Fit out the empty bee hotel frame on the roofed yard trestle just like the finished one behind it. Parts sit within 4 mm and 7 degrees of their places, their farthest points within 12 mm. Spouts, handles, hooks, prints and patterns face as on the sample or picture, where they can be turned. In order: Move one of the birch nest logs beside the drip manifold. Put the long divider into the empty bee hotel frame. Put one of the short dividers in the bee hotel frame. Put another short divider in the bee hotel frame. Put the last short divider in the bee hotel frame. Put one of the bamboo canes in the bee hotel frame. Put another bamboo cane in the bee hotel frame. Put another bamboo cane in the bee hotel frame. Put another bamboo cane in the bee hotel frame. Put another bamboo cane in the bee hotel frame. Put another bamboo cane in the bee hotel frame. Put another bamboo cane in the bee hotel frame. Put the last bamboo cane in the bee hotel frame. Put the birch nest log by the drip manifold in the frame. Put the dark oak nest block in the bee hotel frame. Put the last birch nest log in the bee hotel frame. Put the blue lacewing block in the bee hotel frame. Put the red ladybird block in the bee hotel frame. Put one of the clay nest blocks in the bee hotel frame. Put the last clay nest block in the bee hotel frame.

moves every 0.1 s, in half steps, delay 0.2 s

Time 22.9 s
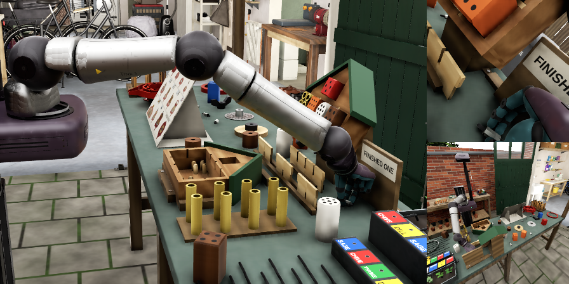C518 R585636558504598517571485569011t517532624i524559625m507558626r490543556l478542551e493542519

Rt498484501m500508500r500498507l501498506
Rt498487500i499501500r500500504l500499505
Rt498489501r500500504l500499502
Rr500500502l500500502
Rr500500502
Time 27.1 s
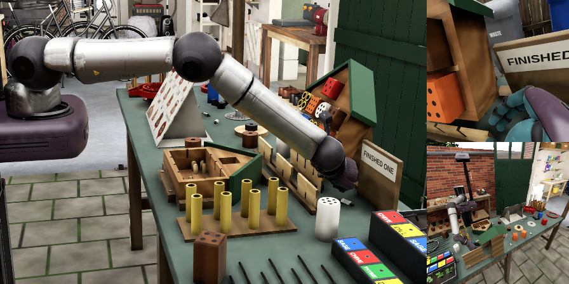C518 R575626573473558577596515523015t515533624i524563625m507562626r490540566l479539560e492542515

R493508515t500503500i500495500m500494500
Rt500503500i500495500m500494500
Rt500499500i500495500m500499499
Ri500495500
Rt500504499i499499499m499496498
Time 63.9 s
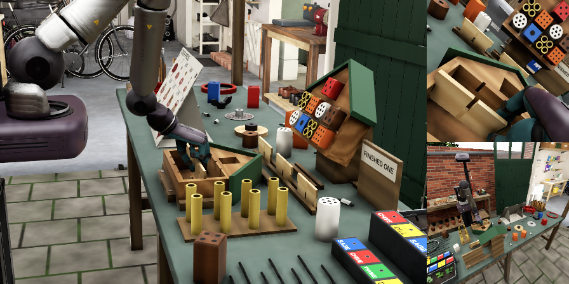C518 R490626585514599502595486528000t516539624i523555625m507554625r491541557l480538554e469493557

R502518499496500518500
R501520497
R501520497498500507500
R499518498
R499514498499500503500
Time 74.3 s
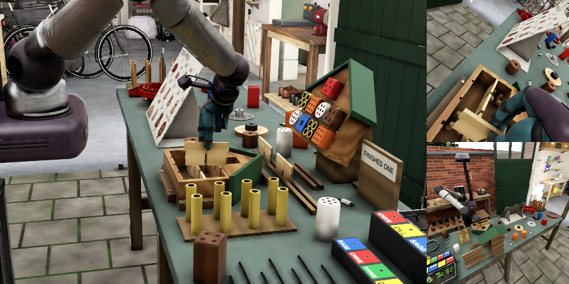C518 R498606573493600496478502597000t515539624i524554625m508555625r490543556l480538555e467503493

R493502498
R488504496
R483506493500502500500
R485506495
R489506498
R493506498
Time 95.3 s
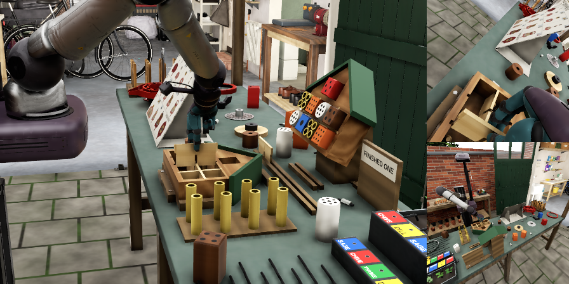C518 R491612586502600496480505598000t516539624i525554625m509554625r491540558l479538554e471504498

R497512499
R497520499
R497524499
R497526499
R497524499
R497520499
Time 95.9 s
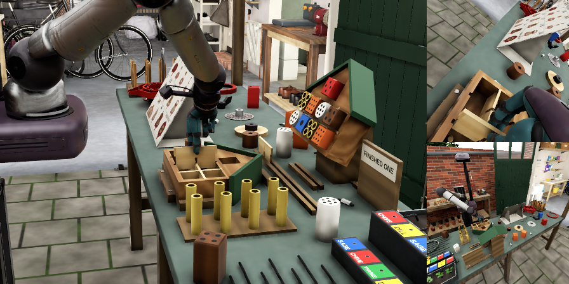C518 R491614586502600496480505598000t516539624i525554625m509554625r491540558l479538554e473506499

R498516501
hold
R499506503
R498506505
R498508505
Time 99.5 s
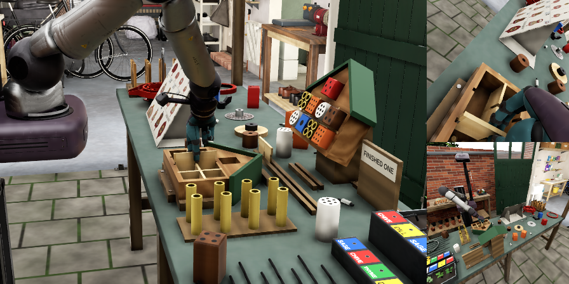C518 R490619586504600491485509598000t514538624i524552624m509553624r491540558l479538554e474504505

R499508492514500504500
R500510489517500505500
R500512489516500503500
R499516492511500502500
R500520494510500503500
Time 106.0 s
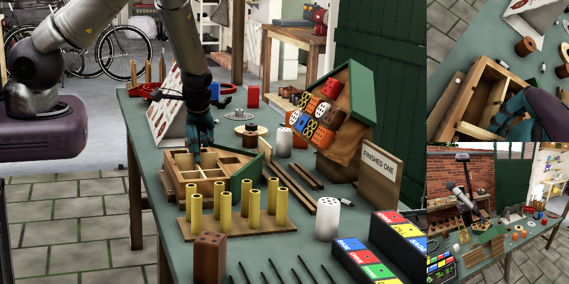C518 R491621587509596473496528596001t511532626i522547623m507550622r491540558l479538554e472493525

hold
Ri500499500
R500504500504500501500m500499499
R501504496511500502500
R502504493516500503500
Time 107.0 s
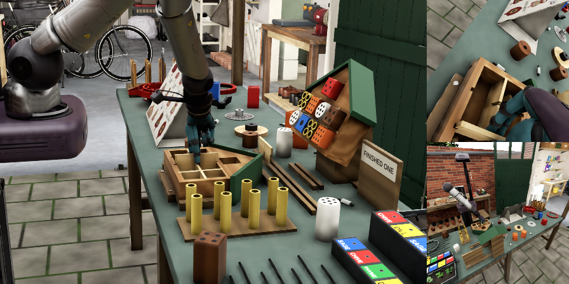C518 R491621587507598481496520598002t511532625i523547623m507550622r491540558l479538554e474497517

hold
hold
R500518494
R500512494
R500506494t501504499
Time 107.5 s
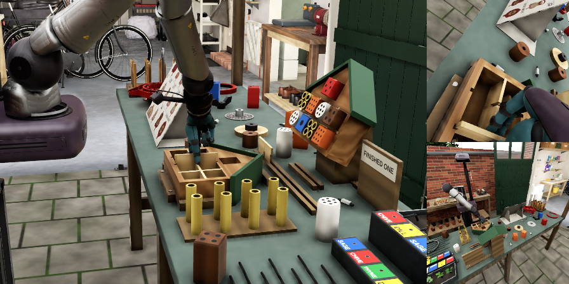C518 R491621587507598482496519598002t511531626i523547623m507550622r491540558l479538554e474498516

R501498496
R501494496504500501500
R499490496
R499490498t500504499
hold
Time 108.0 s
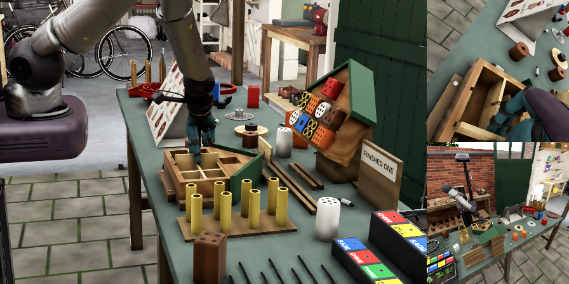C518 R491620587506598483496518598002t511531625i523547623m507550622r491540558l479538554e474498514

hold
hold
R495504504486500496500
R494508506474500492500
R494510508476500492500
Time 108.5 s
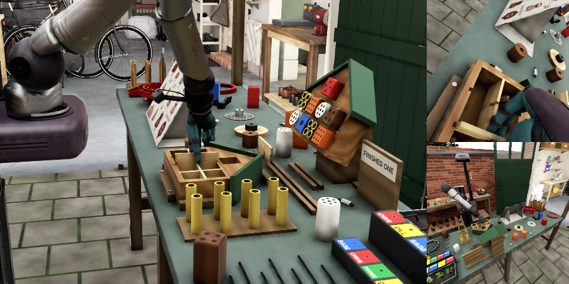C518 R491620587506598483496517598002t511531625i523547623m507550622r491540558l479538554e473498512

R497508503
R498506501496500499500
R498504501
R497504503
R496504506
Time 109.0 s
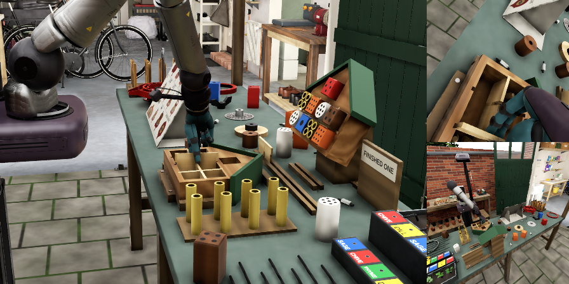C518 R491621588510595471497529596002t510530625i523546623m507549621r491540558l479538554e471492527

hold
R497504503502500499500i500501500
R497502497507500502500
R500502494514500504500i501502501
R501504491517500505500
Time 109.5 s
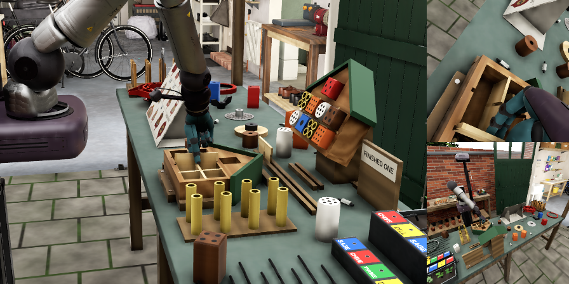C518 R490621588510595471497529596003t510529626i522545622m507548621r491540558l479538554e472492529

R501506491516500503500
R499512492513498502500
R500518494t501505499i499498499
R500520494507500502500
Rt501504499
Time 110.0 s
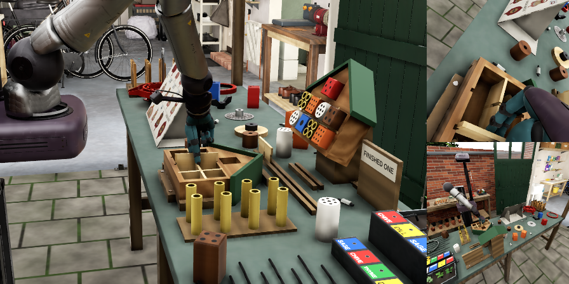C518 R490621588508598481496520598003t510530625i523547623m507549622r491540558l479538554e473496518

hold
hold
R500512494
R500506494
R500500494t501503500
R501494496
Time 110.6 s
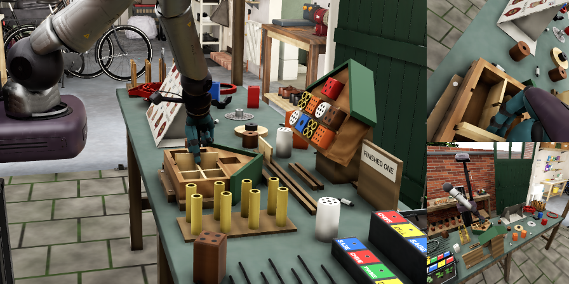C518 R490621587508598481497519598003t509529625i522546623m507549621r491540558l479538554e474497517

R499494496
R499494498
hold
hold
hold
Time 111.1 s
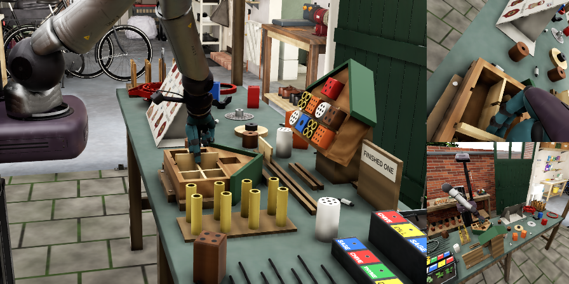C518 R491620587507598482496518598003t510530625i523546623m507549622r491540558l479538554e473498514

R499502503484500497500
R501506508473500495500
R501508508475500494500
R500508506
R501506502497500497500
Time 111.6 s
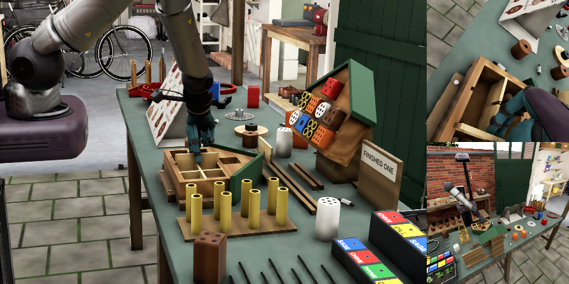C518 R491621587508597476496525597003t510530625i522546623m507549622r491540558l479538554e473494522

R501504502t501504499
R501504504i500501501
R500504506
Rt501505499
R501504504t501506499i501503501
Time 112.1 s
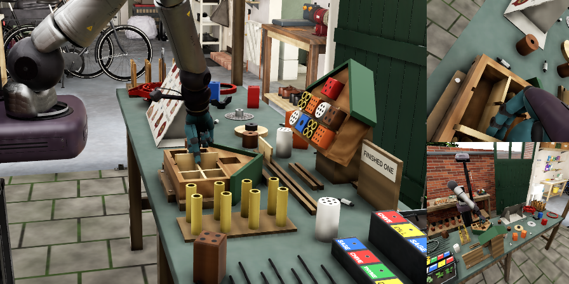C518 R490621588510595470497531595003t510528625i522544622m507548621r491540558l479538554e472492530

R502504499507500502500i501504502
R502504495514500504500
R504504492517500505500i502505502
R506506492516500503500t501505500
R504512494513500502500t500504500i501504501
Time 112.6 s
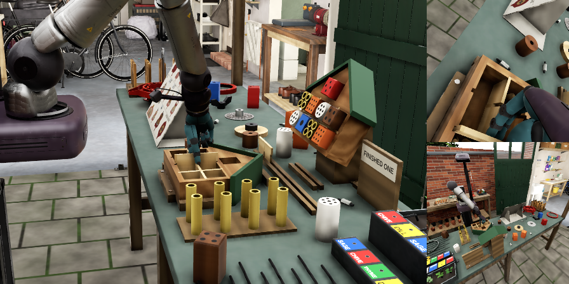C518 R490622588509596472497528596003t509527625i522543622m507548621r491540558l479538554e472493527

R502518495i500502501
R502520495507500502500t500503500i499499500
Rt501502500
hold
hold
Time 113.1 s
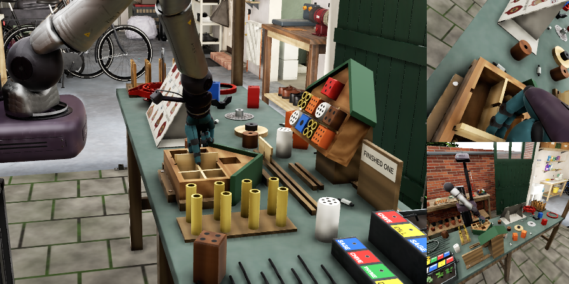C518 R490621588508597479497521598004t509528625i522546622m507548621r491540558l479538554e474496520

R504516494
R504512494
R504506494
R504500494
R504494494
R503492497t501501500
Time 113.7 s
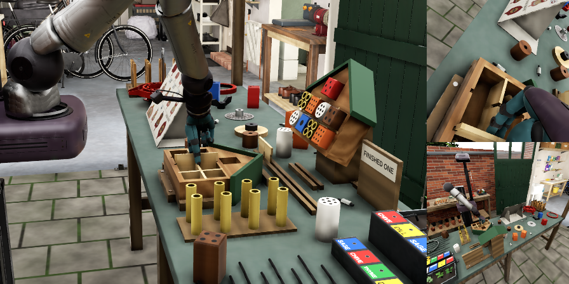C518 R490621588507598479496521598004t509528625i522546623m507548621r491540558l479538554e474496519

Ri499497499
Ri499496498
hold
Ri499496498
R502496499
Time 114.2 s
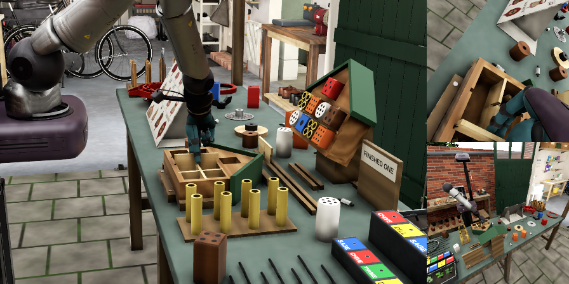C518 R491620587507598480496520598004t510529626i523547623m507549621r491540558l479538554e473497516

R502496499499498498500
R501498502492494496500
R498502505486488496500
R498506505486490496500
R497508503
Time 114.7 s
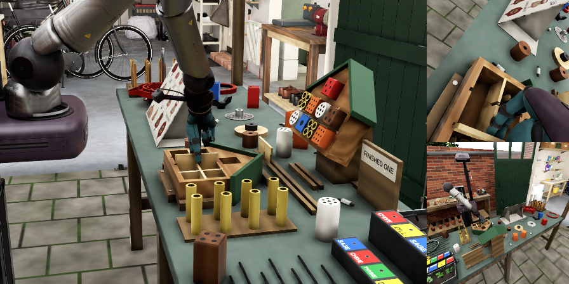C518 R491620587508597478494522597004t510528626i522545623m507549621r491540558l479538554e473496517

R498506501i500499500
R498504501i500501501
R497504503
Rt500504499i501503501
R497504503
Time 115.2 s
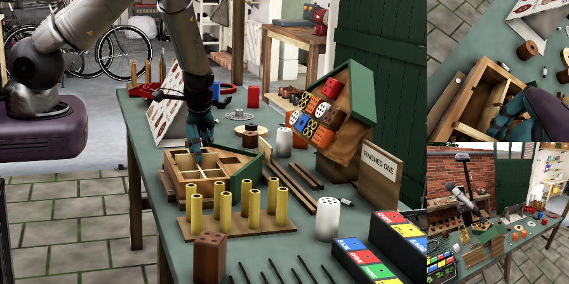C518 R491621588510596474491527596004t510526626i521543622m507548621r491540558l479538554e473495523

R498504501i501505502
R499504498507500502500
R500504494512500504500i502506503
R501504491517500505500
R500506489516500503500
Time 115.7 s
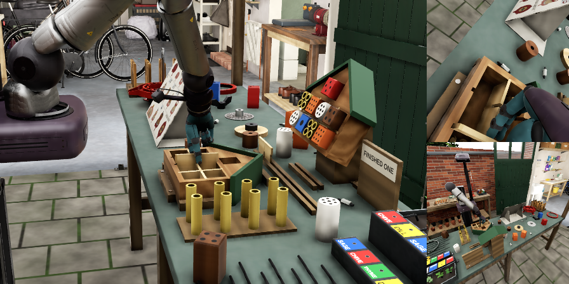C518 R491621589510596475491526596005t510525626i521542621m507548621r491540558l479538554e474495523

R499512492511500502500t500504500i502507503
R499518492510500503500t500503500
Rt501503500i499500500
Ri500501501
hold
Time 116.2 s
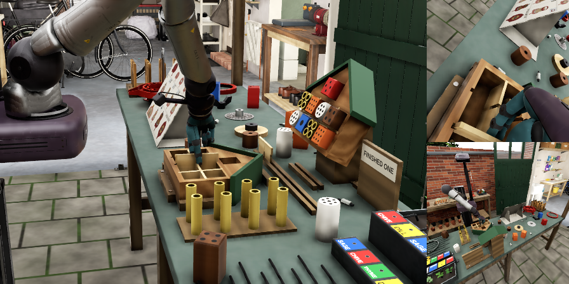C518 R491621588508599485490516598004t509526626i521542620m507548621r491540558l479538554e475501513

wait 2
R501512491
R501508491
R501506491
R499504492
R500504494
hold
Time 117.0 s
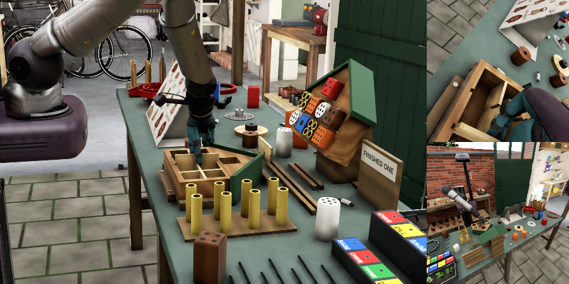C518 R491621588507599485490516598004t509526626i521541620m507548621r491540558l479538554e475502511

hold
R499516498485500495500
R503524501472502493500
R503528503472502493500
R506526498
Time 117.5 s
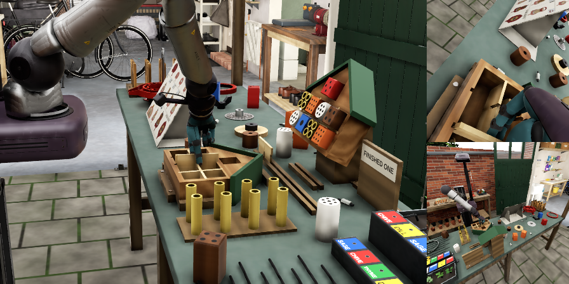C518 R491621588508598484491517598004t509526626i521541621m507548621r491540558l479538554e475501513

R506522494i501504503
R504520492
R504520494
R503520497
hold
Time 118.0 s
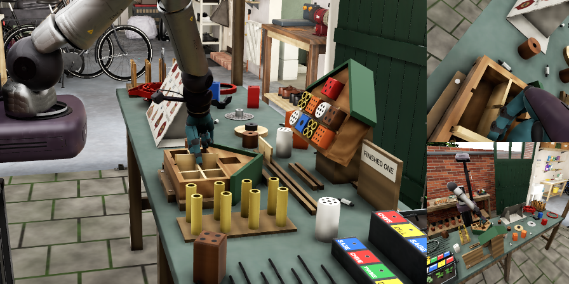C518 R491623590511595471492529595006t508521626i520536618m507548621r491540558l479538554e474495528

R504520494
R505518490507498502500
R506518487514498504500
R507520485518500504500
R507522483517500505500
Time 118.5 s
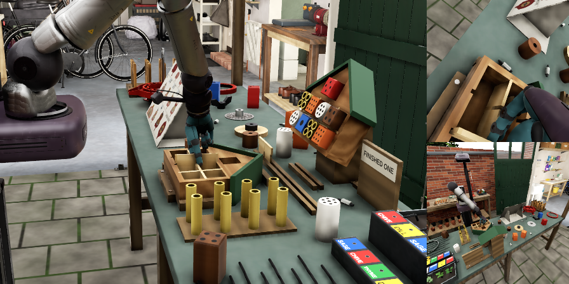C518 R491623590511595472492529595007t507520626i519534617m507548621r491540558l479538554e474495529

R507526483514500504500
R507532485510500503500
hold
hold
R507530485503500503500
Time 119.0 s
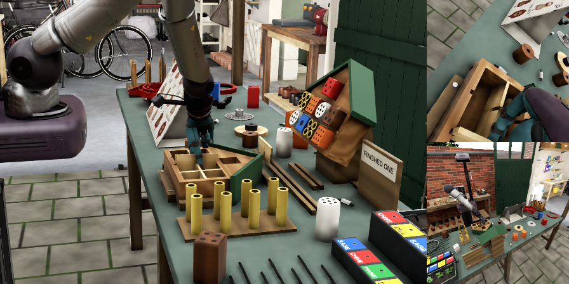C518 R491623590509598482492519598006t506520626i519533616m507548621r491540558l479538554e476500518

Ri501505504
hold
R507528483t504508500i501504503
R506520481t501503500i500502502
R503512480t500499500i500502501m500501500
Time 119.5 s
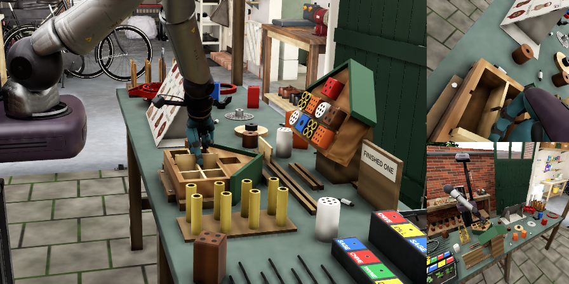C518 R491623590509598482492518598007t506518626i519532614m507548621r491540558l479538554e476500518

R503504478505498502500t500497499i501504501m500504500
R503500478505496502500t501496499i501506501m501506500
R501498478508494504500t506498499i503524508m501514503r500500502l500500502
R502498480508494506500t509503499i503531509m500514503r500501505l500501504
R500496483510492505500t511507499i505535509m499511503
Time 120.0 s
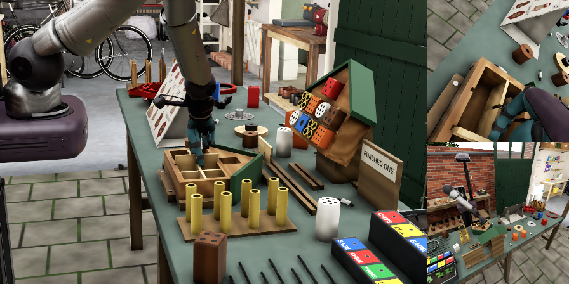C518 R491623589508598483491517598013t505516625i520537615m507552621r491540558l479538554e476502514

R499496485513492506500t511508499i506537509m499506502r500500503
R496496489513490506500t510508499i506536507r499500502l500500501
R494496489513490508500t505507500i502518506m499500500r499500503l500501502
R493496492513490508500t500508500i500506504m500497499r500501501l500501500
R494496494511490507500t497508500i499497502m500496499r500500497l501501497
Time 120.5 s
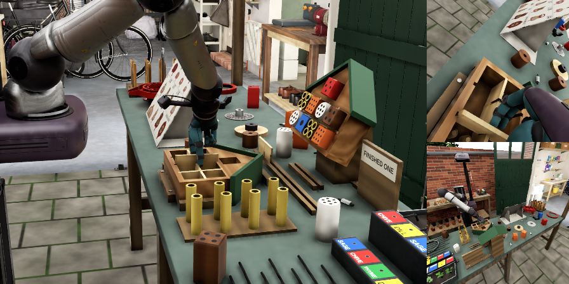C518 R492621585505599491484510598026t516523623i523561621m507567625r490540563l479538558e476509500

R494494496508492506500t498506499r500500497l501501497
R497494497508494504500t499496501i501500501m500503501r500500502l500500502
Rr500500502l500499503
R497498499r500500502
Rr500500501
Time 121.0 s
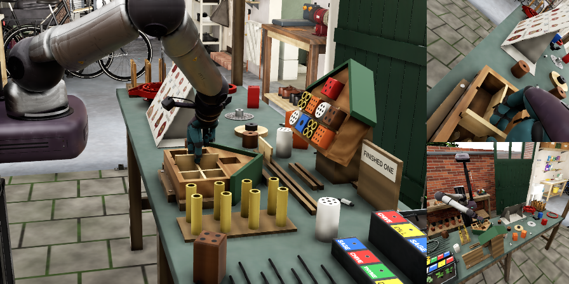C518 R491619585501600499477501597018t516532623i523565625m506564624r490540563l479540557e475517491

hold
Rr500500501
Rt500505500i500495500m500495500
R497496499t500505499i499497499m500498499
R498494501500498500500t500504500i500496500m500496500
R498494501t500503499i500497499m500498499
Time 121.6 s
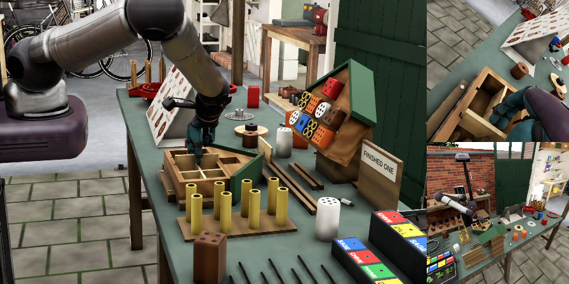C518 R491619584500600500477500597021t515529624i524565626m506565625r490540566l479539559e475518490

Rt500500501i500499500m500498500
Rt500502499i500498499
Rt500498500i500501500m500501500
Rt500499500m500500501
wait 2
Rt500504501i500497501m500494500
Rt500504500
Rt500505500i500495500m500494499
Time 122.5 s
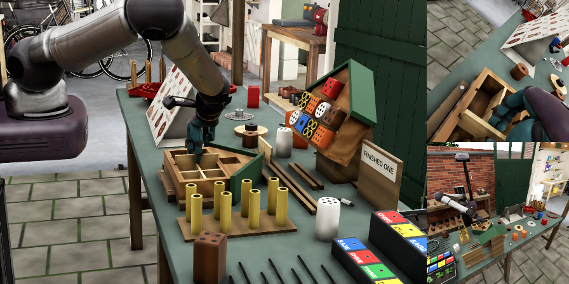C518 R491618585500600500476500597017t515531624i524562625m506562626r490540566l479539559e475518490

Rt500506500i500493500m500494500
Ri500494500m500495500
Rt500505500i500494500m500500499
Rt500506498i499497499m500496498
Rt501516493i498492496m499492495r500500498l500501498
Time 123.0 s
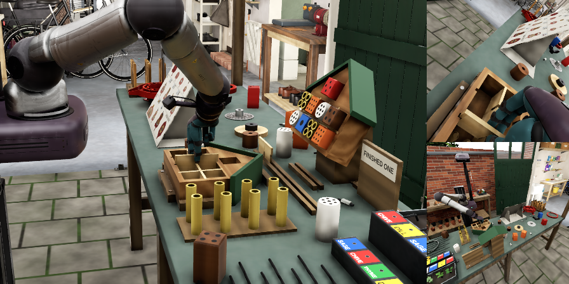C518 R491618585500600500476500597004t515537625i524556626m507555626r490540566l479539559e475518490

Rt503525489i497488494m499486494r500500497l501500497
Rt503526488i497487494m498486493l501501497
Rr500500497l501501497
Rr500500497
Rl500500498
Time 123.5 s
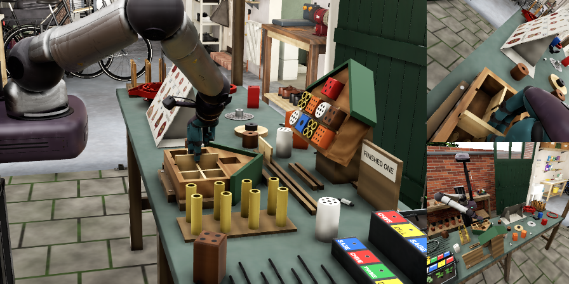C518 R491619585500600500476500597000t515539624i524554625m507554625r490540563l479539557e475518490

Rr500500497l500500498
hold
Ri496487494r500501497l500501498
Rl502498501
hold
Rm503486493
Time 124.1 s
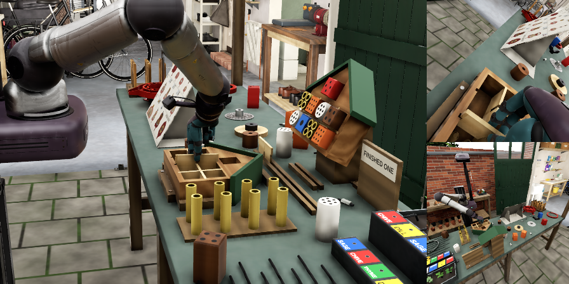C518 R491619585500600500476500597000t514539624i523554625m503554625r490541558l479540553e475518490

hold
hold
Rm495485491
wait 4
R497498499
R498498501500498500500
R498502501
R498506501
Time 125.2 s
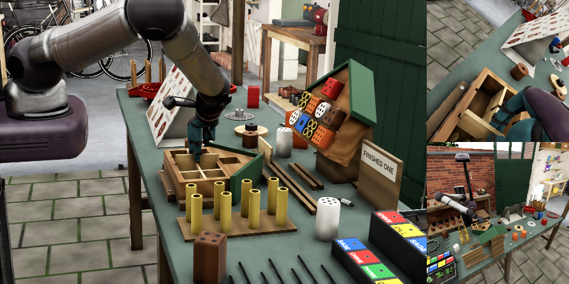C518 R491619585500600500476500597000t515539624i522554625m509554625r491541558l480538554e475518490

R497512499e506514498
R497516499
hold
hold
Rt502519492l499500500
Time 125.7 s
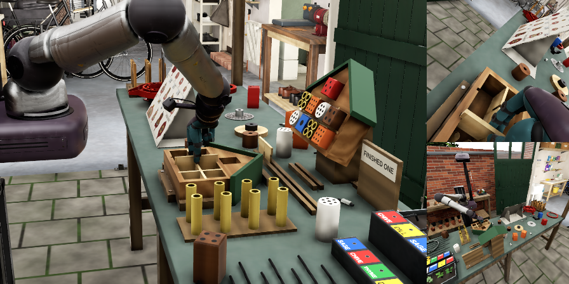C518 R491620585500600500475500597000t515538624i522554625m509553625r491541558l480538554e475520490

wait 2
R499504498t501510497i499494498m498493497
R499502498t500501500i500501500m500501500
R499496498t500498500i500503500m500502500
R499490498t500496500i500504500m501504500
R497482499t500495500i500506500m500507500r500500502l501500502
R497476499t500496500i501505500r500500504l500501503
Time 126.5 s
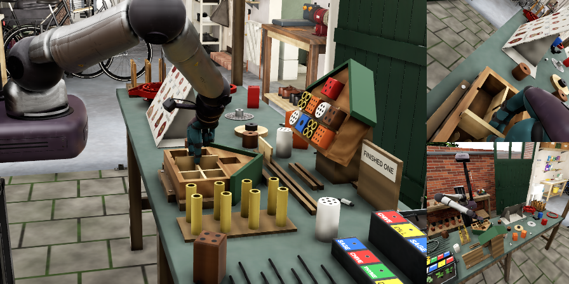C518 R491620585500600500475500597005t515536624i522556625m509556625r491541557l479538554e475520490

R497472499500502500500t500498500m499504500r500499503l500500503
R497474499m499501500r499501504
R497480499m498500500r499500504l501500502
hold
Ri501500500r500500502
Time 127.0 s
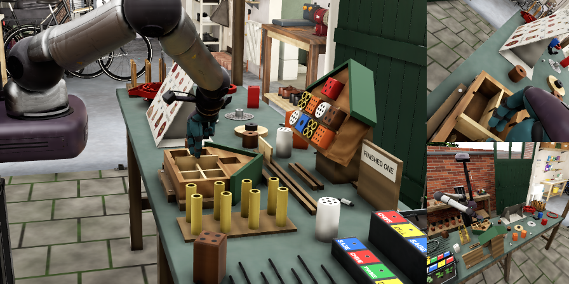C518 R491615585500600500476500597015t515532624i523561625m508562625r490541562l478538557e473517489

Rr500500502l500501501
hold
Rt500505500i500496500m499495500r500499501
R500498500
R500496500i500496500m500495500
R498500501t500504500i500496500m500495500
R497504499t500504500i500496500m500495500
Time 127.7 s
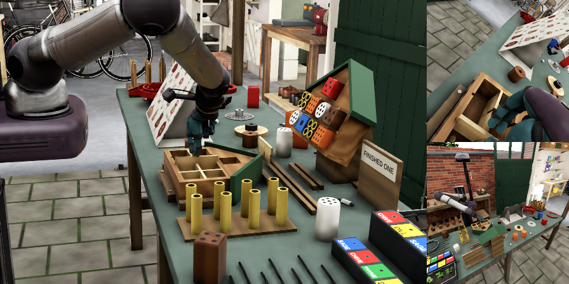C518 R491614585500600500476500597008t515535624i524558625m506558625r490540566l479539559e473516489

R497512499t500504500i500496500m500495500
R497516499t500504500i500495500
R498520501t500501500i499500500m500499500
R497524499t500508498i499496499m500497499r500500499
R499528498t502517494i498492497m499492497r500500497l500500498
